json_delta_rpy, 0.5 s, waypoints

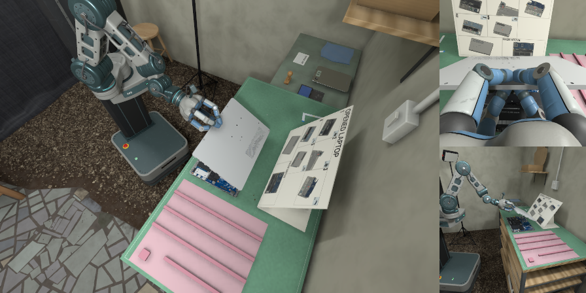R 679 111 181, 90 29 -33, 2 -77 -63, 1, tips 0 -10 156, 10 0 155, 0 10 156, -10 0 156. Base. Camera 1022 -218 797, -37 37 -85, 69 72 2

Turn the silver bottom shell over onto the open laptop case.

{"arm": {"position": {"x": -1.2, "y": -3.6, "z": -55.5}, "rotation": {"roll": 2.7, "pitch": 2.0, "yaw": -1.0}, "thumb": {"thumb_x": 0.0, "thumb_y": 22.2, "thumb_z": -14.3}, "index": {"index_x": -30.0, "index_y": -3.0, "index_z": -23.0}, "middle": {"middle_x": -1.0, "middle_y": -33.0, "middle_z": -26.0}, "ring": {"ring_x": 33.0, "ring_y": -3.0, "ring_z": -25.0}}, "base": {"forward": -0.2, "left": 0.0, "turn_left": 0.0}}
